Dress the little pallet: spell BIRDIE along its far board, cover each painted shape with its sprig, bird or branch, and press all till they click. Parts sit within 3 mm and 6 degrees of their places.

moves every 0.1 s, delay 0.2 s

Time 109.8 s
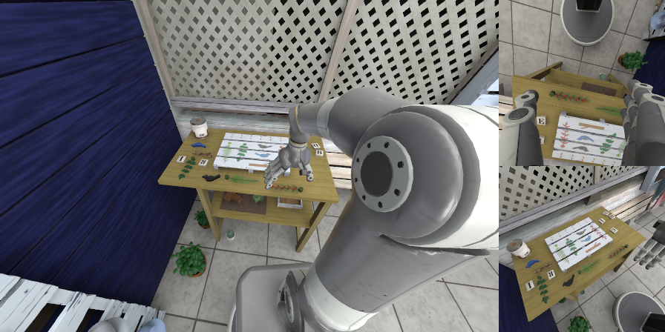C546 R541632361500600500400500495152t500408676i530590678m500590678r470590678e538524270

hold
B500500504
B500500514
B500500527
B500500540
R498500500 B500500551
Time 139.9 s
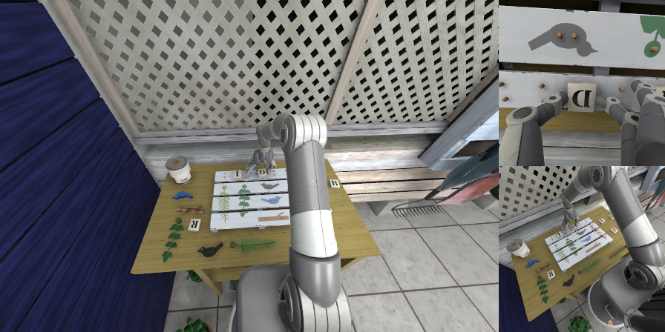C546 R520685420500600500400500494045t500464675i530595676m500532678r470595676e534562338

R500501500t500505499m500493498
R500502500t500499500m500499500
Rt500498500m500501500
R500500500t500497500m500502500
Rt500496500m500504500
R500497500500499500500
R500490500t500498500i500505497m500504500r500505497
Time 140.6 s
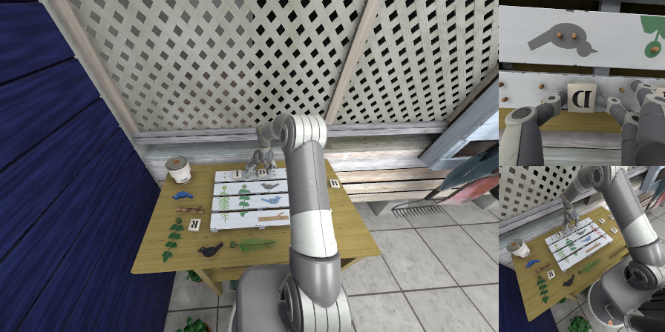C546 R520685420500600500400500494050t500461675i530595676m500535678r470595676e534563338

R499484500i500517491r500517491
R490486499i500520488r500520488
R481492498i500517489r500517489
R477499498i500513491r500513491
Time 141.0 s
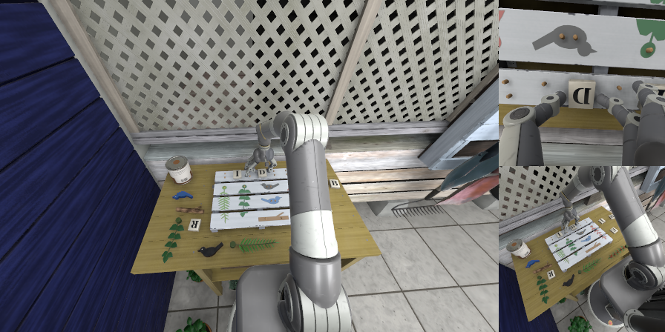C546 R518680420500600500400500493056t500460675i530608669m500538678r470608669e533560337

R479503499
R488507499i500506495r500506495
R497511500i500505496r500505496
R500513500
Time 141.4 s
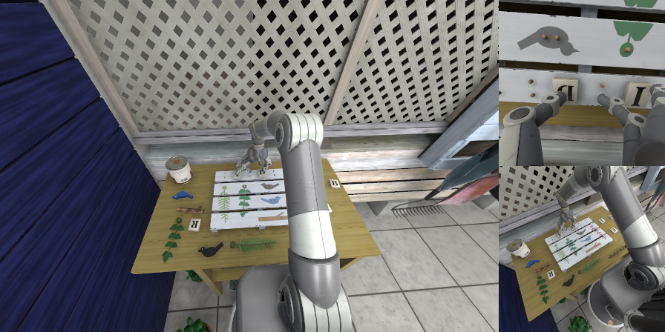C546 R510680419500600500400500493056t500460675i530621660m500539678r470621660e530561337

R500516500t500499501
R500517500t500498502
R500516500499500502500t500497502
hold
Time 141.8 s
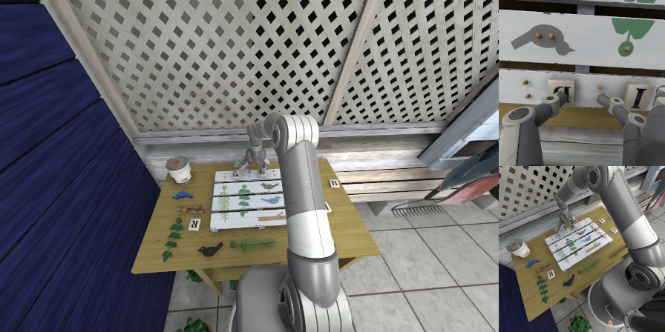C545 R510682420502600501400502493055t500461674i530625657m500539678r470625657e528562339

Rt500497503
R500513500t500496503
R501500500
R500487498499499504500t500491503m500505500
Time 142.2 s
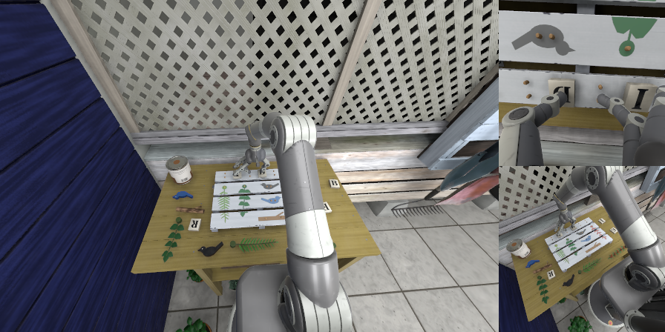C545 R510682420504600501400504494055t500460675i530625657m500539678r470625657e527562339

R496483493500496504500t500489502m500506501
R487485485500492503500t500495499m500506500
R473494473500486501500
R462499463500480500500t500502499
